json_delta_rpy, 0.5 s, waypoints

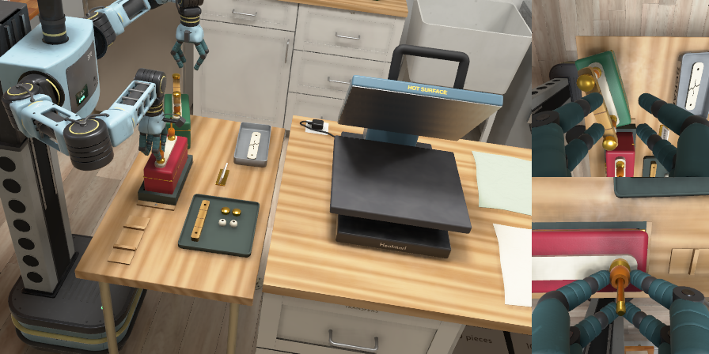R 342 -94 155, 0 0 -100, -1 -100 0, 16, tips 18 -16 130, 19 16 130, -19 7 128, -19 -7 128. L 361 267 261, 0 0 -100, 100 -1 0, 35, tips 18 26 131, 19 -25 131, -19 -25 131, -19 25 131. Base. Camera 736 -1334 1090, -4 79 -61, 99 12 9

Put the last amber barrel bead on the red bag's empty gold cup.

{"right": {"position": {"x": 0.1, "y": 0.3, "z": -1.3}, "rotation": {"roll": -0.1, "pitch": -0.2, "yaw": 0.6}, "grip": 0.24, "thumb": {"thumb_x": 0.0, "thumb_y": -6.6, "thumb_z": 0.3}, "index": {"index_x": 0.0, "index_y": 6.9, "index_z": 0.2}, "middle": {"middle_x": 0.0, "middle_y": 8.2, "middle_z": 0.7}, "ring": {"ring_x": 0.0, "ring_y": -7.8, "ring_z": 0.8}}, "left": {"position": {"x": 0.4, "y": -0.2, "z": 0.0}, "thumb": {"thumb_x": 0.0, "thumb_y": -0.6, "thumb_z": 0.0}, "index": {"index_x": 0.0, "index_y": 0.0, "index_z": -0.1}, "middle": {"middle_x": 0.0, "middle_y": 0.0, "middle_z": -0.1}, "ring": {"ring_x": 0.0, "ring_y": -0.3, "ring_z": -0.1}}, "base": {"forward": -0.1, "left": 0.0, "turn_left": 0.0}}
